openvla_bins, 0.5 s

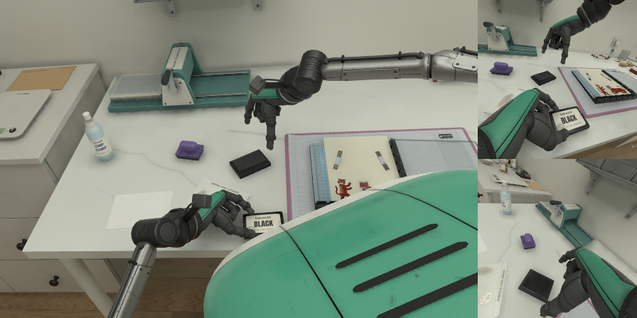R 45 -64 888, -14 79 59, -46 -58 67, 63, tips 15 -6 124, 15 100 125, 6 43 74, -10 41 66, -21 39 60. L 21 131 797, 78 45 43, -1 70 -71, 25, tips 16 -21 124, 15 -77 125, 6 -45 62, -10 -43 56, -22 -42 50. Camera 669, -10 -72 -69

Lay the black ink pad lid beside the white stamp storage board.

128 128 128 128 128 128 190 128 126 128 129 129 127 128 128 128 128 128 128 128 128 128 128 128 128 128 128 128 26 128 128 128 128 128 128 128 128 128 128 128 128 128 128 128
